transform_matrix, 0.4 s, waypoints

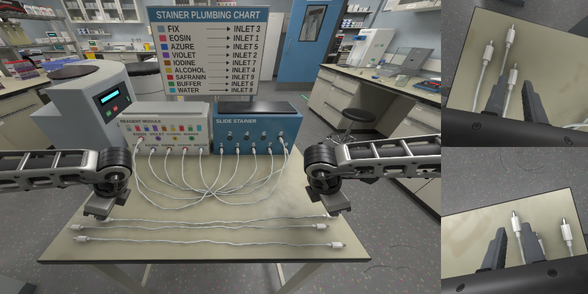R 373 -323 54, 0 -50 -87, -100 0 0, 23. L 362 331 54, -2 50 -86, 100 3 0, 23. Base. Head 0 37. Camera 127 0 463, 80 0 -60, 0 -100 0
right matrix: 0.003 -1.000 0.000 0.373 -0.867 -0.003 -0.498 -0.323 0.498 0.001 -0.867 0.054; gripper: 0.023
left matrix: -0.020 1.000 -0.016 0.362 0.864 0.026 0.503 0.331 0.503 -0.004 -0.864 0.054; gripper: 0.023
base: 0.000 0.000 0.000
head: -0.001 0.649

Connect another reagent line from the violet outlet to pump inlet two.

right matrix: 0.005 -1.000 0.001 0.373 -0.867 -0.005 -0.499 -0.326 0.499 0.002 -0.867 0.048
left matrix: -0.014 1.000 -0.009 0.361 0.867 0.017 0.499 0.333 0.499 0.000 -0.867 0.049
head: 0.000 0.649
